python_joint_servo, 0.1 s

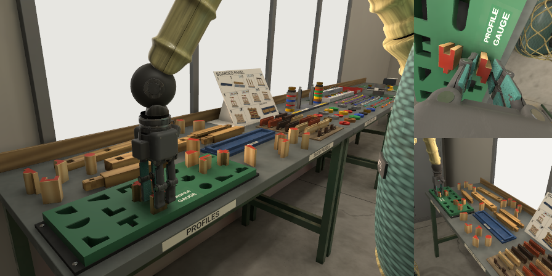R joints 145 -12 24 114 -9 -30 -36, 610 49 57, 0 0 -100, -94 33 0, 32. Torso joints 549. Base. Camera 300 518 354, 37 -88 -29, -92 -39 1
arm.servo_j([2.536, -0.209, 0.424, 1.996, -0.156, -0.518, -0.631])
arm.gripper.move(0.032)
torso.move(0.549)
base.move(0.000, 0.000, 0.000)

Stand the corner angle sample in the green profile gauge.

arm.servo_j([2.565, -0.192, 0.431, 1.999, -0.156, -0.548, -0.634])
